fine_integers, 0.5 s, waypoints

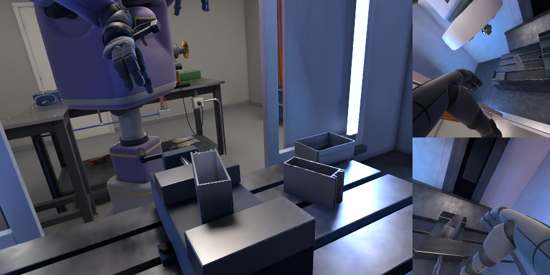R 481 -502 284, 37 -12 -92, 36 -90 26, 83, tips 17 -11 104, 26 92 107, 7 92 107. L 406 -79 459, 0 0 -100, -100 0 0, 83, tips 17 11 104, 26 -92 107, 7 -92 107. Camera 786 -907 336, -39 86 -33, 92 38 -11
48110,-50188,28441,28328,6043,5139,8260,1667,-1088,10420,2632,9179,10656,718,9179,10656,40647,-7893,45908,-22218,22203,36,8260,1674,1076,10425,2632,-9175,10657,718,-9175,10657

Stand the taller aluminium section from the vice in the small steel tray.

47995,-50440,28294,28392,5656,5140,8260,1666,-1081,10422,2632,9174,10657,718,9174,10657,40658,-7880,45886,-22222,22202,15,8260,1674,1076,10425,2632,-9175,10657,718,-9175,10657
